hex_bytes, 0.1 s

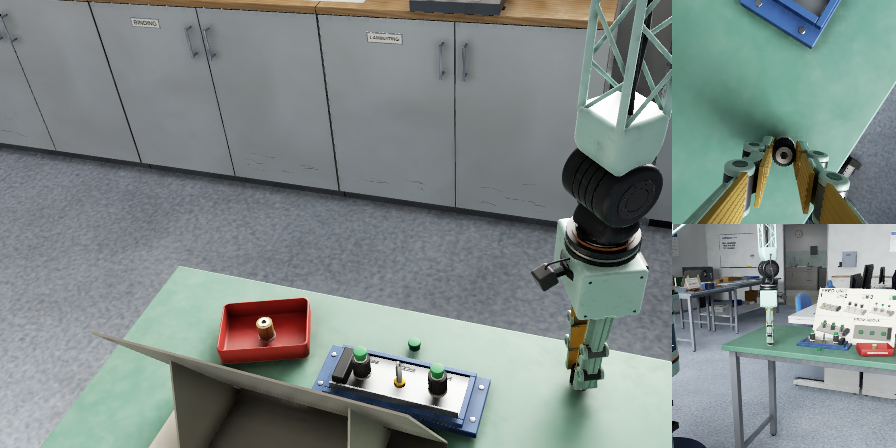R 272 879 709, 0 100 0, -4 0 100, 27. Camera 921, -7 63 78, 99 11 0

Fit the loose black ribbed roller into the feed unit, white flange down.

8017FF7C9800800800FF5
